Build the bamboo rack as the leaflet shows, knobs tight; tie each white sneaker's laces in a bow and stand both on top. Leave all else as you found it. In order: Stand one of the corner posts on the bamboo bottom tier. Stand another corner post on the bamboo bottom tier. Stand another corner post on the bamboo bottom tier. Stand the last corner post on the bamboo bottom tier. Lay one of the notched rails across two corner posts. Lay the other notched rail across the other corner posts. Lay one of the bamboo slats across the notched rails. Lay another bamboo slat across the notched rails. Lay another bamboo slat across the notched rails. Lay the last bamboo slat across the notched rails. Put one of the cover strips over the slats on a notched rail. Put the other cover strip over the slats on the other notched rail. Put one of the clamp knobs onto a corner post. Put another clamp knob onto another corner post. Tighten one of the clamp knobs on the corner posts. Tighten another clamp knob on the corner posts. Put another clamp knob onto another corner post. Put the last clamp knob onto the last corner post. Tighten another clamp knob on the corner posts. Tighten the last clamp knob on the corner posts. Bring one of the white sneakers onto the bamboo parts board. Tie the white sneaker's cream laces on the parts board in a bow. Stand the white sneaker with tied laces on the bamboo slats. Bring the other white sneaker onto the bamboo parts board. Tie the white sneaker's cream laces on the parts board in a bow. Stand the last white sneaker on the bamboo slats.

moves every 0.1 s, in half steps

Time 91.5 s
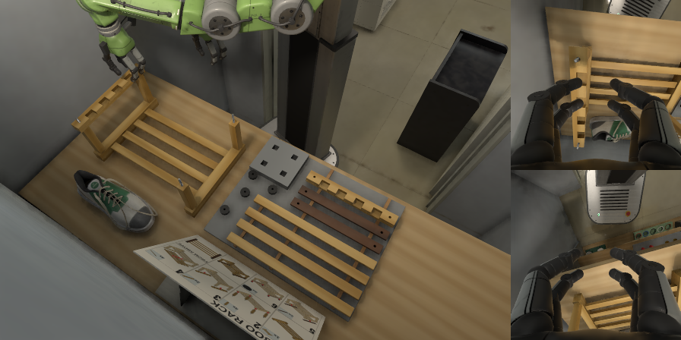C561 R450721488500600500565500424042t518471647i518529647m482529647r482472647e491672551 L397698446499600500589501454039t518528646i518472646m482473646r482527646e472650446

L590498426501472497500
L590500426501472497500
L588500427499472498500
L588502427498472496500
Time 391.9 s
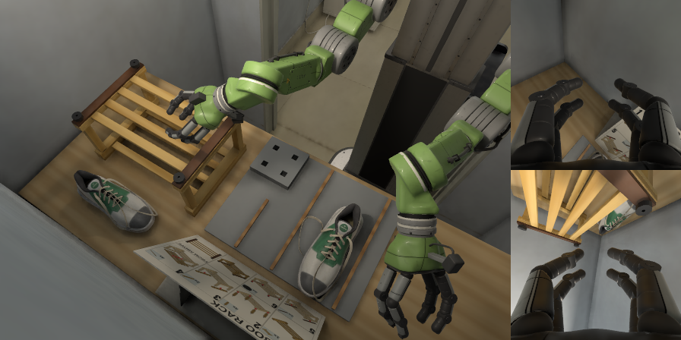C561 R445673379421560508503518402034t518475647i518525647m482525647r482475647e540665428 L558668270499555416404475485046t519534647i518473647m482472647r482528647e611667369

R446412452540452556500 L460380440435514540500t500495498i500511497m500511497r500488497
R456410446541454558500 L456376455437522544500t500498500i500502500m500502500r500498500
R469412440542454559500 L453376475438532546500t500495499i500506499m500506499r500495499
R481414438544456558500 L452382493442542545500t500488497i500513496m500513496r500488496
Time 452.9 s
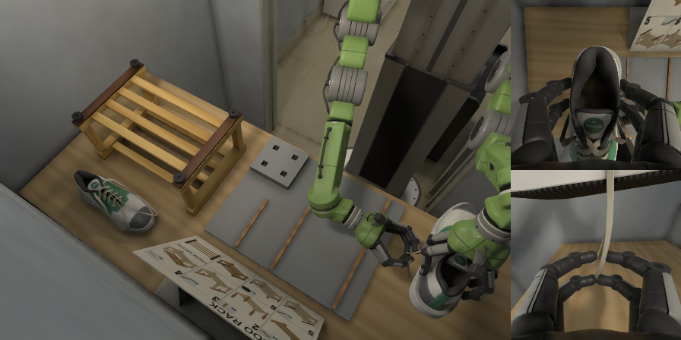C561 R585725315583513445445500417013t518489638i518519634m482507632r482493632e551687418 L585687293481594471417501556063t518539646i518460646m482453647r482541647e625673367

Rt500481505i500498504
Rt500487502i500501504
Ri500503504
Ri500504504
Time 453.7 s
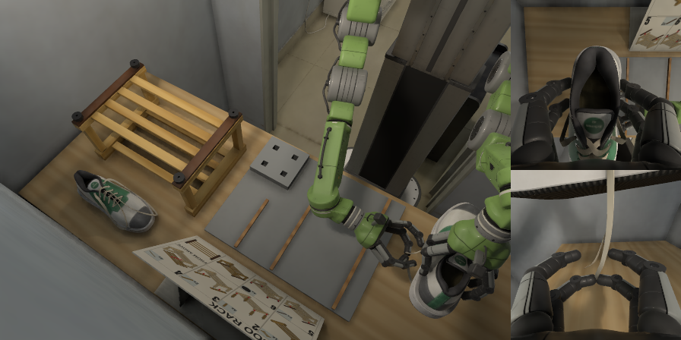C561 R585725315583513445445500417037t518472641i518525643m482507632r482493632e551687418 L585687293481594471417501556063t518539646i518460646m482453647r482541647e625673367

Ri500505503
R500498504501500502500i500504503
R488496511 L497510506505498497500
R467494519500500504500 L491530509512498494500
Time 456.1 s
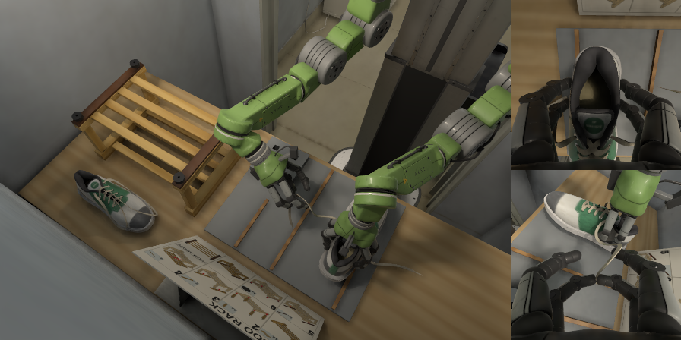C561 R517712348562567459481462409042t518473640i518531647m482507632r482493632e534673428 L544730320490598484417500555063t518539646i518460646m482453647r482541647e613683375

R476488510494484523500 L481530515
Re495494496 L488528511e494520501
Re498496496 L495528507e496520502
R503500501500500500500 L500526504
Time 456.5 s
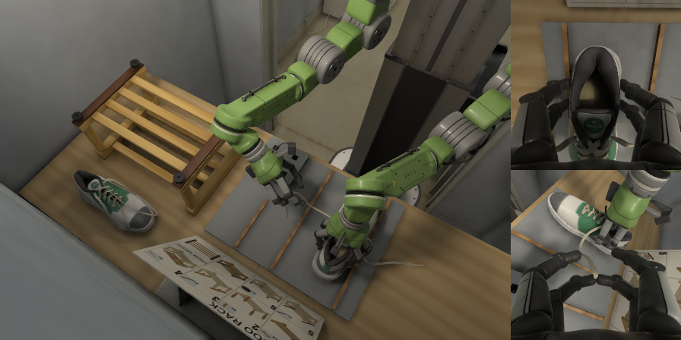C561 R514711349559571461488460409042t518473640i518531647m482507632r482493632e533671427 L542737322490598484417500555063t518539646i518460646m482453647r482541647e611687376

L501522502
R503498501 L501524502
L501516502
hold
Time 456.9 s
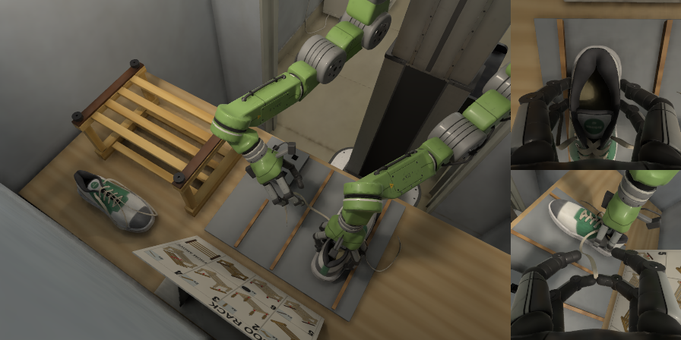C561 R514711349559571461488459409042t518473640i518531647m482507632r482493632e533671427 L541741322489598484417500555064t518539646i518460646m482453647r482541647e612688376

hold
Li500543487m500540489r500458486
hold
hold
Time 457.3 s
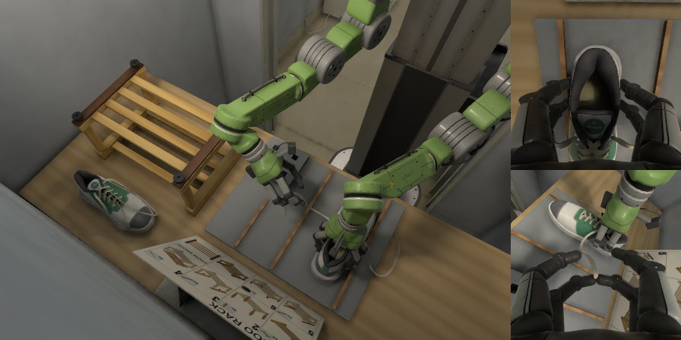C561 R514711349559571461488460409042t518473640i518531647m482507632r482493632e533671427 L541741322489598483417500555064t518539646i518460646m482453647r482541647e612688376

hold
R504500500
hold
hold
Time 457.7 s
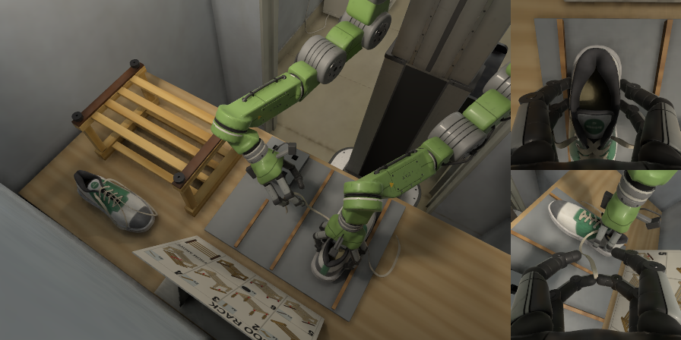C561 R514711349559571461488460409042t518473640i518531647m482507632r482493632e533671427 L541742322489598483417500555064t518539646i518460646m482453647r482541647e612688376

hold
hold
hold
hold
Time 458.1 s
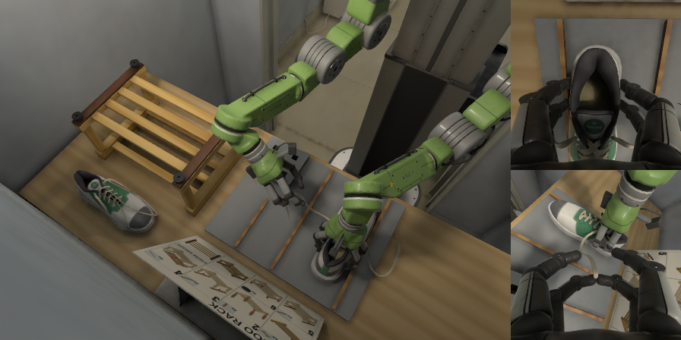C561 R514711349559571461488460409042t518473640i518531647m482507632r482493632e533671427 L541742322489598483417500555064t518539646i518460646m482453647r482541647e612688376

hold
hold
hold
hold
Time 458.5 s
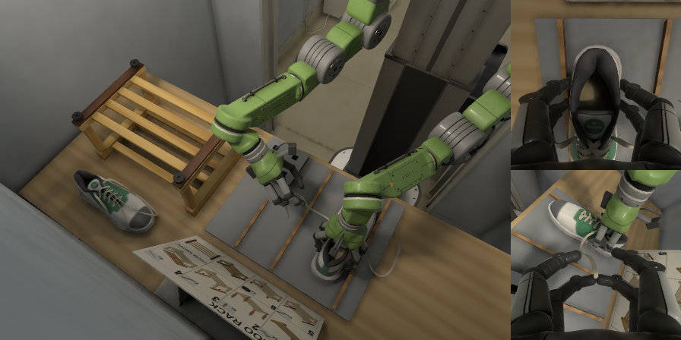C561 R514711349559571461488460409042t518473640i518531647m482507632r482493632e533671427 L542742322489598483417500555064t518539646i518460646m482453647r482541647e612688376

hold
hold
hold
hold
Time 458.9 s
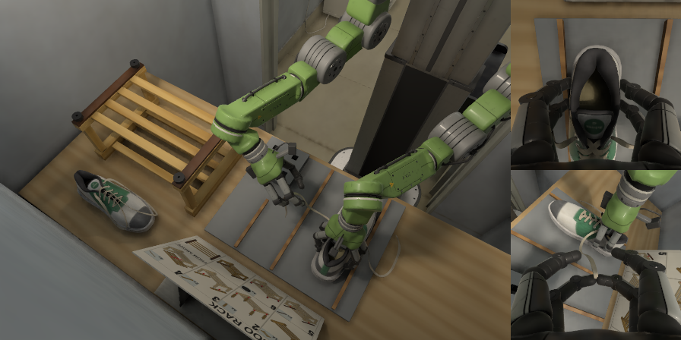C561 R514711349559571461488460409042t518473640i518531647m482507632r482493632e533671427 L542742322489598483417500555064t518539646i518460646m482453647r482541647e612688376

hold
hold
hold
Lt500475495i500542489m500538491r500460487
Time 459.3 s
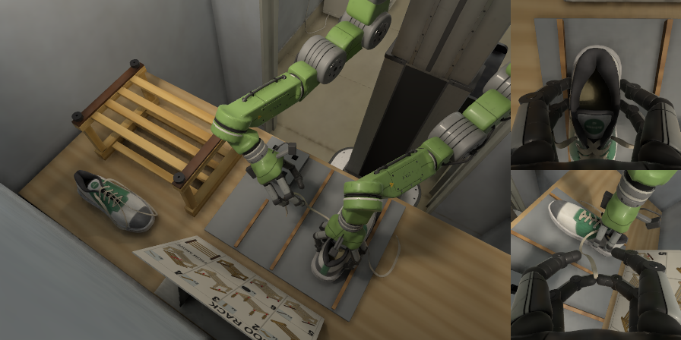C561 R514711349559571461488460409042t518473640i518531647m482507632r482493632e533671427 L542742322489598483417500555064t518539646i518460646m482453647r482541647e612688376

L503502501502500499500t500488499i500521498m500519498r500480497
Lt500501500i500500501m500500501r500500501
Li500499500m500499500r500501500
Lt500501500i500498500m500498500r500501500
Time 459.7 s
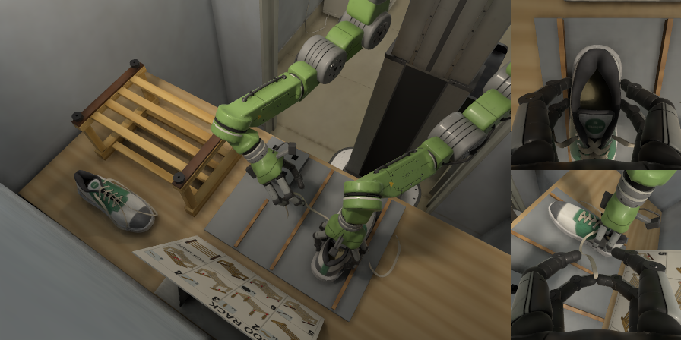C561 R514711349559571461488460409042t518473640i518531647m482507632r482493632e533671427 L542742322489598483417501555068t518542646i518458647m482451647r482544647e612689376

Lt500501500i500498500m500498500r500501500
Lt500502500i500497500m500497500r500502500
Lt500510500i500490500m500492500r500508499
Lt500518500i500485500m500487500r500515499
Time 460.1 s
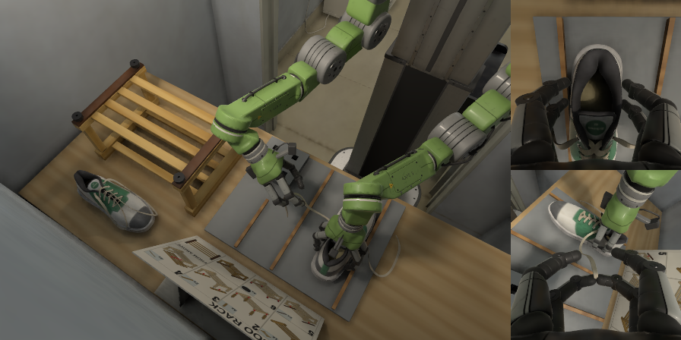C561 R514711349559571461488460409042t518473640i518531647m482507632r482493632e533671427 L542742322490598484417500555081t518549647i518451647m482446647r482549647e612688376

Lt500517500i500485500m500486500r500514500
Lt500509500i500491500m500492499r500509500
Lt500502500m500499499
Lt500499500m500503500
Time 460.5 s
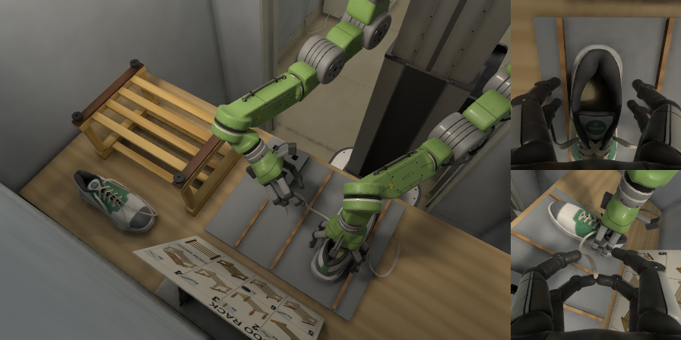C561 R514711349559571461488460409042t518473640i518531647m482507632r482493632e533671427 L542742322490598484417500555105t518561647i518440647m482437647r482560647e612688376

Lm500503500
hold
hold
L503476501
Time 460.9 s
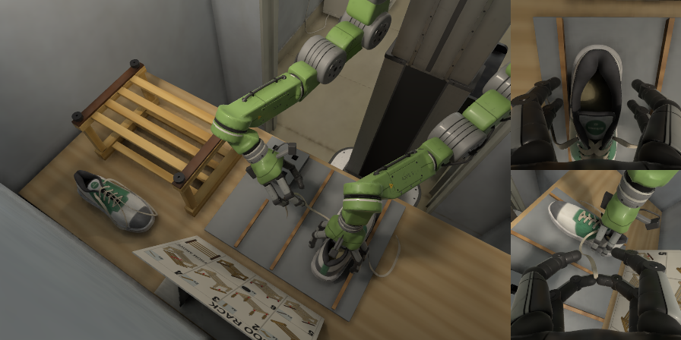C561 R514711349559571461488460409042t518473640i518531647m482507632r482493632e533671427 L542742322490598484417500555105t518560647i518440647m482439647r482560647e612688376

L503452501
L503434501
L507430501502506499500
L523430497504524500500
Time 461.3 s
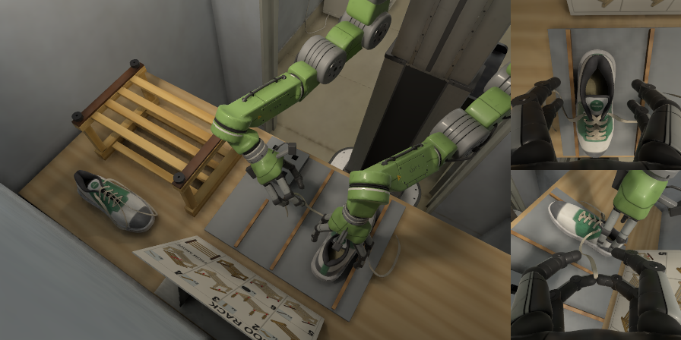C561 R514711349559571461488460409042t518473640i518531647m482507632r482493632e533671427 L542730322489598484418500557105t518560647i518440647m482439647r482560647e611684375

L544438493508544498500
L562454488512564496500
L574468487516578496500
L577478487516584496500
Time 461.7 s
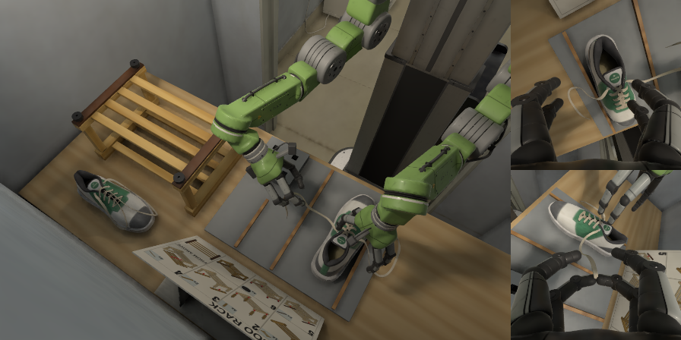C561 R514711349559571461488460409042t518473640i518531647m482507632r482493632e533671427 L555719320486599499455495589105t518560647i518440647m482439647r482560647e616680373

L571484488512588496500
L557500493503588496500
L542514499494588497500
L533522503490586498500e512514510
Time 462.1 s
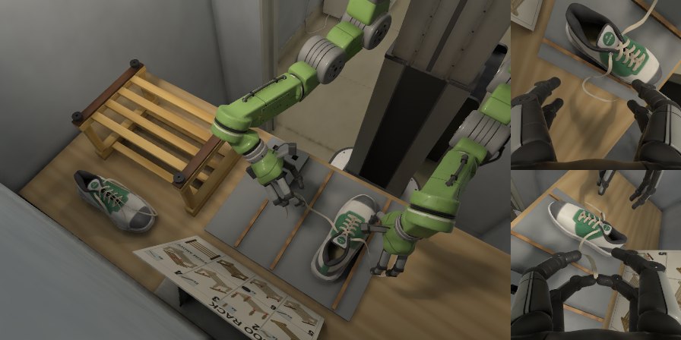C561 R514711349559571461488460409042t518473640i518531647m482507632r482493632e533671427 L566720319490599506517496598105t518560647i518440647m482439647r482560647e620680371

L531524504490586498500e513512511
L531524504490586498500
L531524504492586497500
Re499498498 L530522502493586499500e512520510
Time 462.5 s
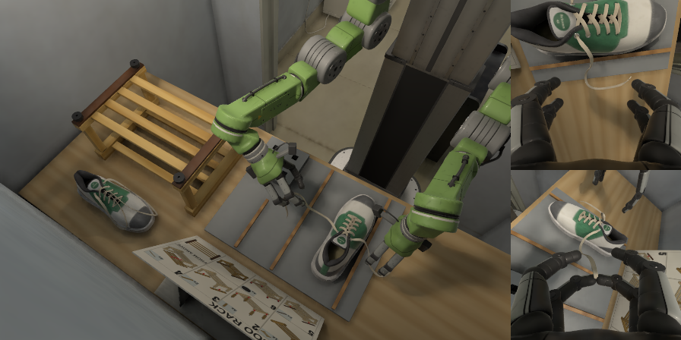C561 R514711349559571461488460409042t518473640i518531647m482507632r482493632e533671427 L572725319493600504572502569105t518560647i518440647m482439647r482560647e623684374

L530524502493586499500
L531524504492586497500e514516513
L531524504494584497500
L530522502495586496500
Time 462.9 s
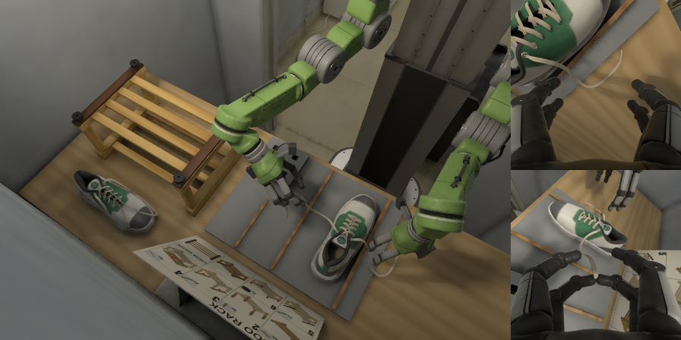C561 R514711349559571461488460409042t518473640i518531647m482507632r482493632e533671427 L578729319496600502598504522105t518560647i518440647m482439647r482560647e626688377

L530524502495586496500
L529524503495586496500
L527522504495580496500
L518514504498552496500
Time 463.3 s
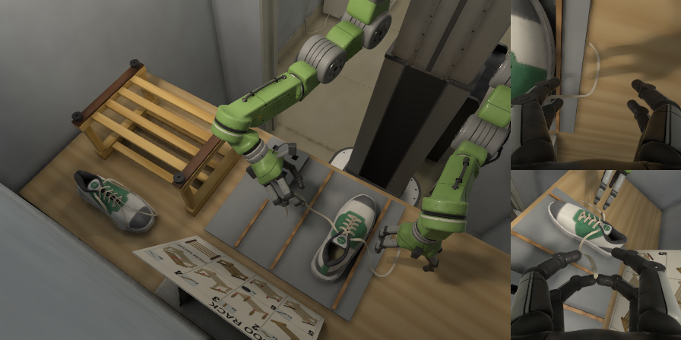C561 R514711349559571461488460409042t518473640i518531647m482507632r482493632e533671427 L584735319500600500590500456105t518560647i518440647m482439647r482560647e628694379

L508504503
hold
L500498500500500500500
hold
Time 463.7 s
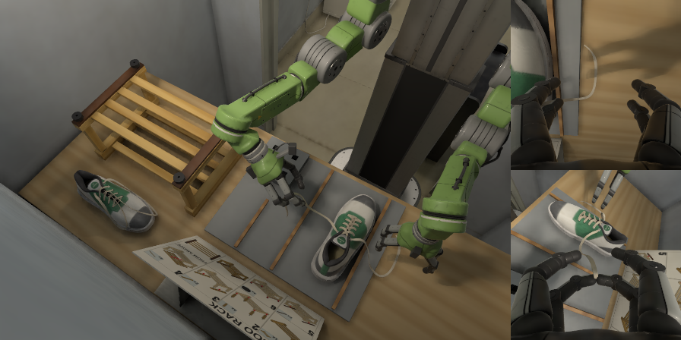C561 R514711349559571461488460409042t518473640i518531647m482507632r482493632e533671427 L585735319500600500588500453105t518560647i518440647m482439647r482560647e628694379

hold
hold
Lt500501500i500499500r500501500
Lt500504500i500496500m500496500r500504500
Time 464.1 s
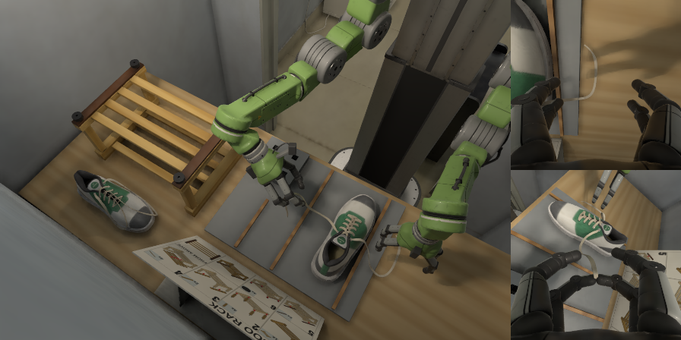C561 R514711349559571461488460409042t518473640i518531647m482507632r482493632e533671427 L584735319500600500588500453106t518561647i518439647m482439647r482561647e628694379

Lt500509500i500491500m500491500r500509500
Lt500511500i500488500m500489500r500511500
Lt500509500i500491500m500491500r500509500
hold
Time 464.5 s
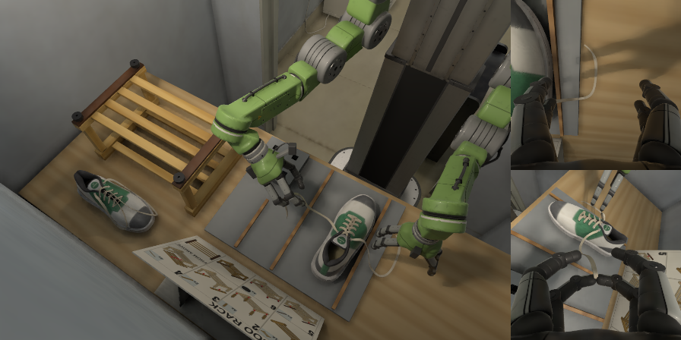C561 R514711349559571461488460409042t518473640i518531647m482507632r482493632e533671427 L584735319500600500588500453126t518572647i518427647m482428647r482572647e628694379

Li500499500
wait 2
Lt500493500i500505500m500506500r500495500
Lt500488500i500511500m500511500r500489500
Lt500488500i500511500m500511500r500489500
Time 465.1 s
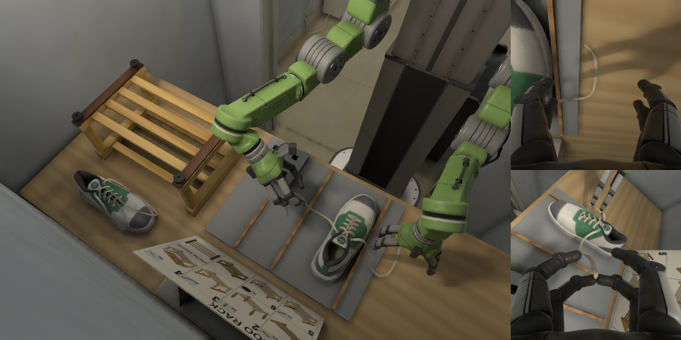C561 R514711349559571461488460409042t518473640i518531647m482507632r482493632e533671427 L584735319500600500588500453119t518567647i518432647m482432647r482568647e628694379

Lt500491499i500510499m500510499r500490499
Lt500494500i500511500m500510500r500489500
Lt500496500i500511500m500511500r500489500
Lt500495500i500512500m500512500r500488500
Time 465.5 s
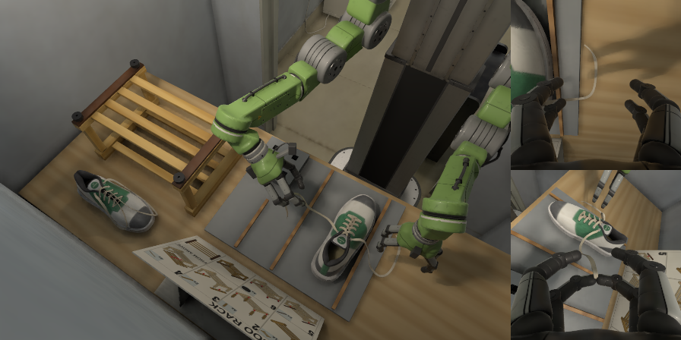C561 R514711349559571461488460409042t518473640i518531647m482507632r482493632e533671427 L584735319500600500588500453095t518557647i518446647m482445647r482554647e628694379

Lt500494500i500511498m500511499r500489498
Lt500493500i500511494m500511494r500489494
Lt500492500i500512488m500512489r500488488
Lt500491498i500512486m500513485r500487486
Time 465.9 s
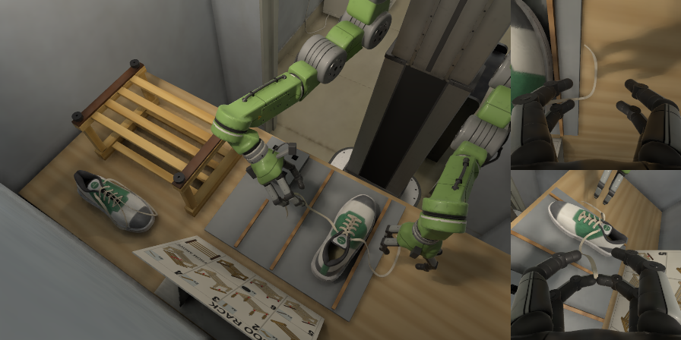C561 R514711349559571461488460409042t518473640i518531647m482507632r482493632e533671427 L584735319500600500588500453071t518549647i518461641m482461641r482539641e628694379

Lt500491494i500511490m500511489r500489490
Lt500491491i500510495m500510494r500490495
Lt500490488i500510499m500510499r500491499
Lt500489490i500512500m500512500r500488500
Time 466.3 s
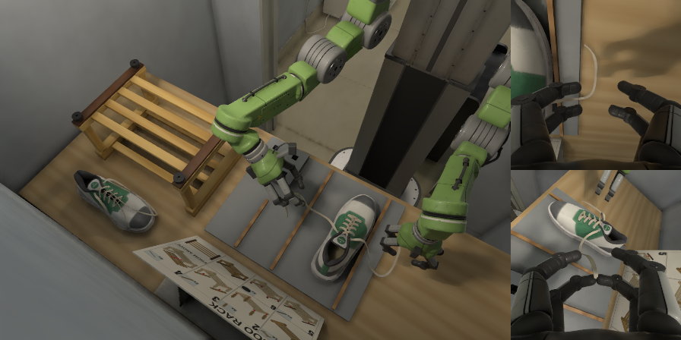C561 R514711349559571461488460409042t518473640i518531647m482507632r482493632e533671427 L584735319500600500588500453045t518536637i518475631m482475631r482525631e628694379

Lt500491493i500505500m500507500r500495500
Lt500493497i500506500m500505500r500494500
Lt500493499m500503500
Lt500491500m500503500r500496500
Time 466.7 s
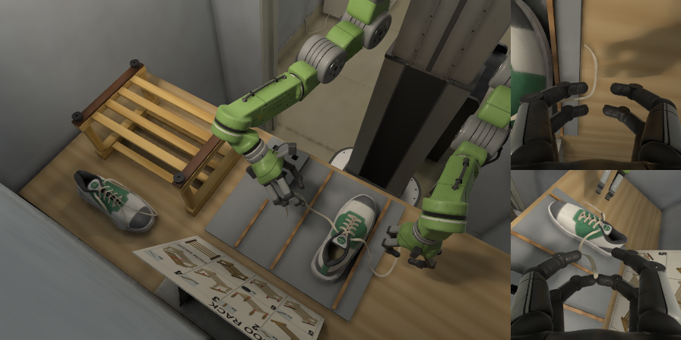C561 R514711349559571461488460409042t518473640i518531647m482507632r482493632e533671427 L584735319500600500588500453027t518525631i518483631m482483631r482518631e628694379

Lt500498499i500503498m500503498r500497498
Lt500494497i500512494m500511494r500488494
Lt500496500i500501500m500500501r500500499
Lt500497501m500499502r500502501
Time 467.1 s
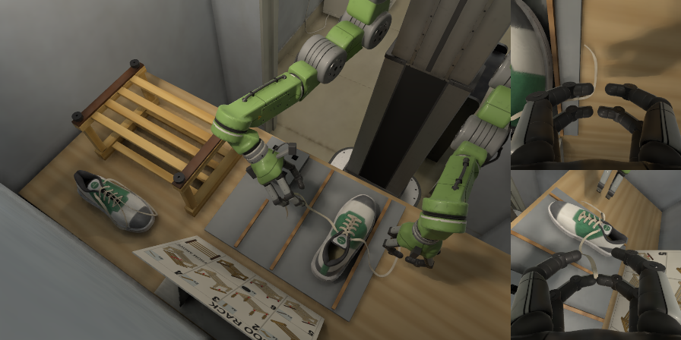C561 R514711349559571461488460409042t518473640i518531647m482507632r482493632e533671427 L584735319500600500588500453012t518518629i518490628m482490628r482510628e628694379

Lt500495499i500503499m500503499r500497499
Lt500498501i500497501m500497501r500503502
Lt500499501m500497501
hold
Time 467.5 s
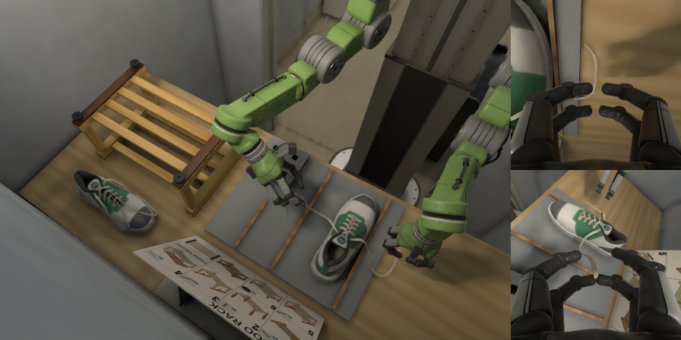C561 R514711349559571461488460409042t518473640i518531647m482507632r482493632e533671427 L584735319500600500588500453012t518515630i518487630m482486630r482514630e628694379

hold
hold
L503514501501502502500
L504530500503504505500
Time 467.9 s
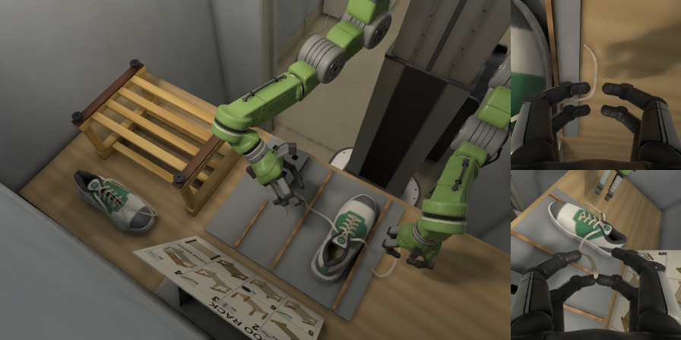C561 R514711349559571461488460409042t518473640i518531647m482507632r482493632e533671427 L585737319499600501588501452015t518515631i518485630m482485631r482516631e628695379

L504540500503504505500
L504542500503504505500
L503540501501504506500
L504538500501506506500
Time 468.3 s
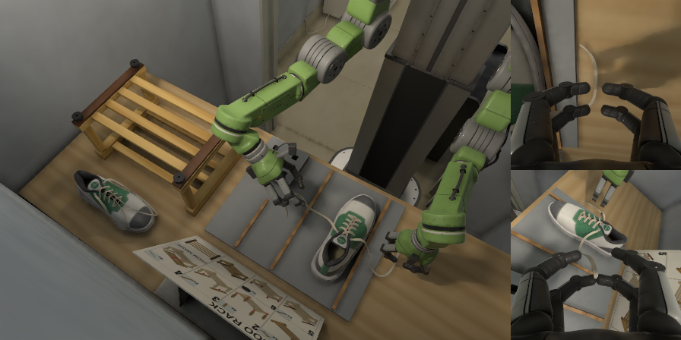C561 R514711349559571461488460409042t518473640i518531647m482507632r482493632e533671427 L585746319495600503586505450015t518515631i518485630m482485631r482516631e630699380

L504538500503506505500
L503536501503504505500
L503522501
L503508501
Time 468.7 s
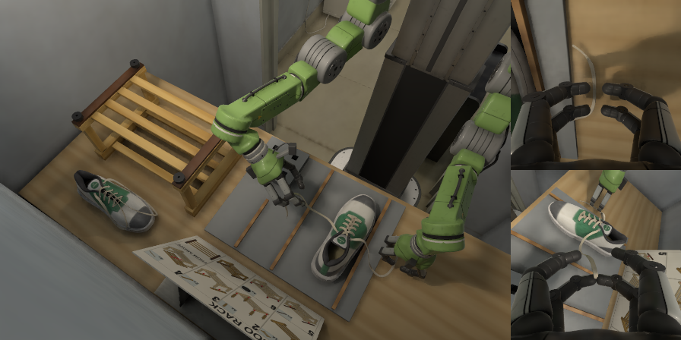C561 R514711349559571461488460409042t518473640i518531647m482507632r482493632e533671427 L585752319493600505585509447015t518515631i518485630m482485631r482516631e631701380

hold
hold
hold
L499514503
L497528504
